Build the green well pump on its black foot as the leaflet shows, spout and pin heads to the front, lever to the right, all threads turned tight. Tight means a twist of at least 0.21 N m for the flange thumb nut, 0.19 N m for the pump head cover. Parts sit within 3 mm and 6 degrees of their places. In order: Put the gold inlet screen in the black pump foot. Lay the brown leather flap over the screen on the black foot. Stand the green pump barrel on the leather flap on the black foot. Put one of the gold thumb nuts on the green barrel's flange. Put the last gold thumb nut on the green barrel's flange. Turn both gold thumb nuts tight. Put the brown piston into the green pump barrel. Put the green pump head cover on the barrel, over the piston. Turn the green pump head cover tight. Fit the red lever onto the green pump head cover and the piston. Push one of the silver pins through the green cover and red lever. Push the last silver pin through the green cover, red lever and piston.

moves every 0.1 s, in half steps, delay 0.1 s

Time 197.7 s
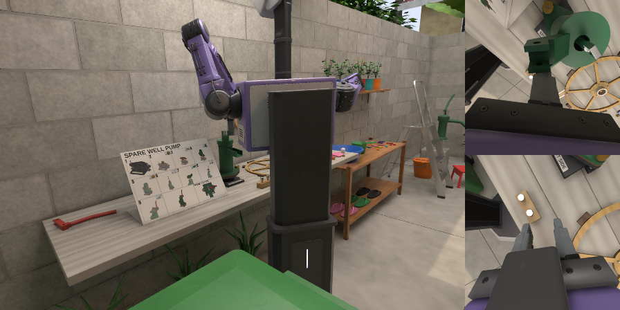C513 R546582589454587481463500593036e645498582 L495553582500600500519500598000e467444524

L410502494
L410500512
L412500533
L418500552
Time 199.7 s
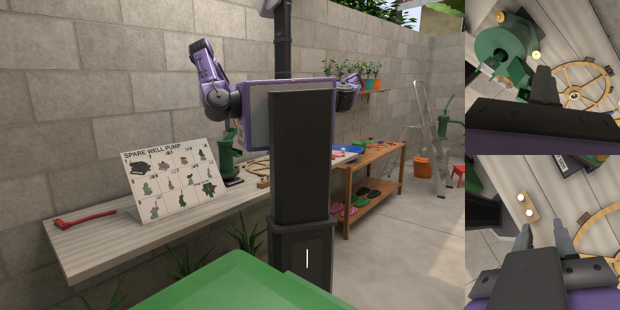C513 R546583590454587481463500593036e645498582 L495553616500600500519500598000e471457547

L568500430
L555500417
L536500410
L520500411
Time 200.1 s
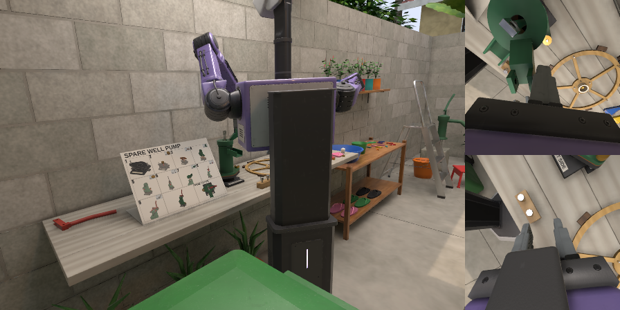C513 R546583589454587481463500593036e645498582 L505553604500600500519500598000e475451541

L502500412
L488502415
L469502416
L453502422
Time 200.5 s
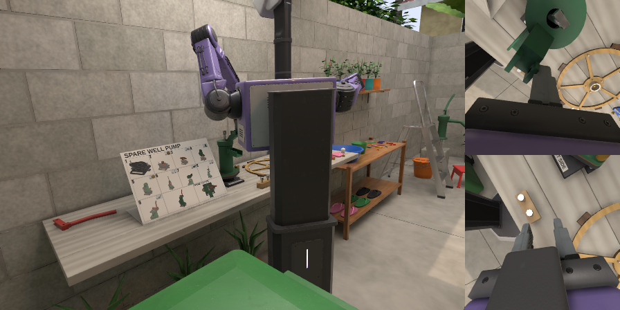C513 R546583590454587481463500593036e645498582 L504554591500600500519500598000e473446532

L436500432
L422500444
L415500461
L412502476
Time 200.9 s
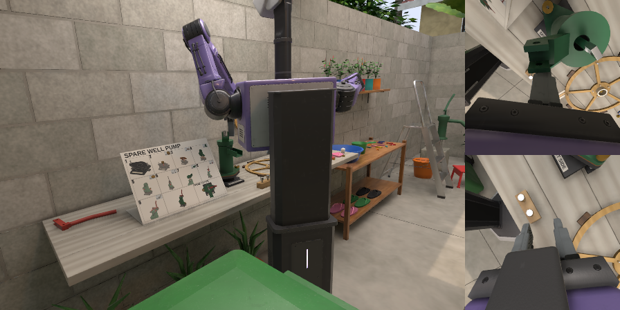C513 R546582589454587481463500593036e645498582 L493554581500600500519500598000e466444523

L410502494
L410502512
L413500531
L419500550
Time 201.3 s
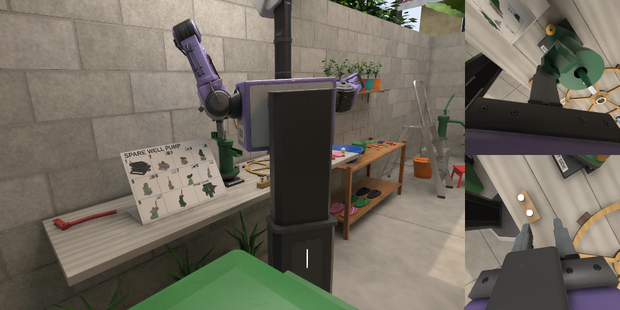C513 R546582589454587481463500593036e645498582 L479554582500600500519500598000e458446520

L431500569
L443502582
L461502588
L478502588
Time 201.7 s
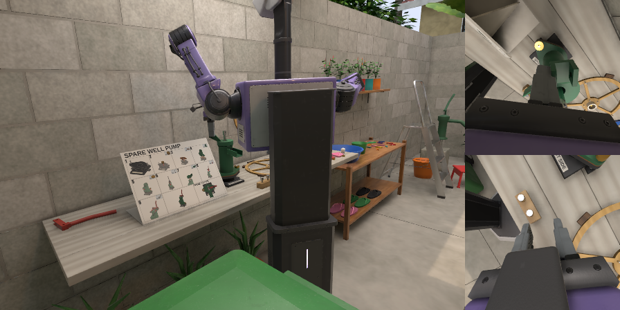C513 R546582589454587481463500593036e645498582 L470554591500600500519500598000e455449524

L497500586
L512500585
L532500582
L547500578
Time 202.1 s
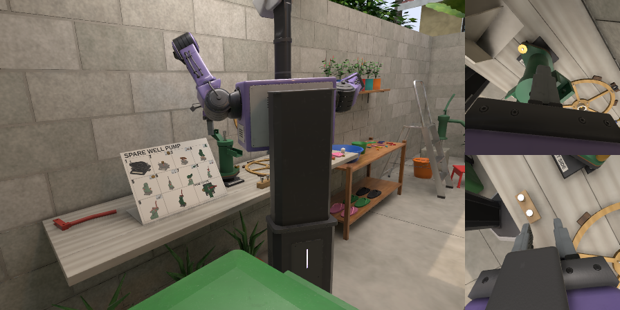C513 R546582589454587481463500593036e645498582 L470554607500600499519501598000e456455537

L567502568
L578502556
L582502540
L580500526
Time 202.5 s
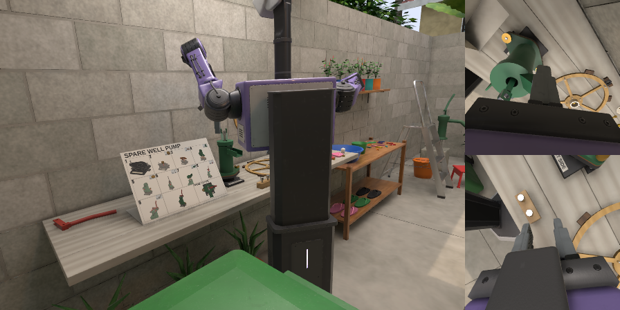C513 R546583590454587481463500593036e645498582 L481554616500600499519501598000e464458546

L565500512
L548500502
L527500500
hold
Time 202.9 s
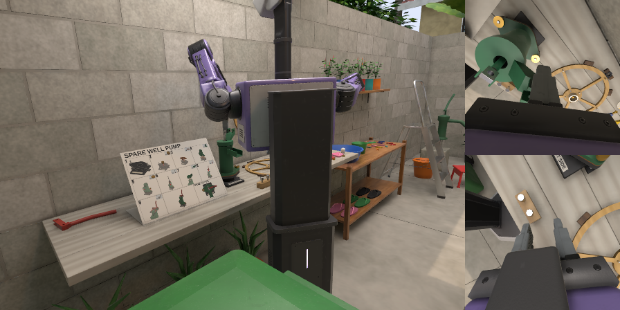C513 R546582589454587481463500593036e645498582 L489554618500600500519500598000e469458548

hold
hold
L506498499
L508498499
L514498498
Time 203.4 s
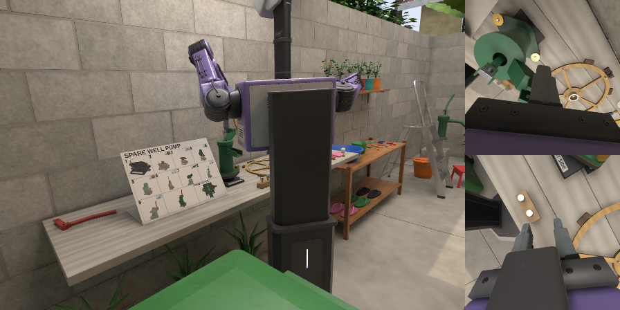C513 R546582589454587481463500593036e645498582 L490554618500600500519500598000e469458548

L520498497
L524498495
L525498493
L522500494
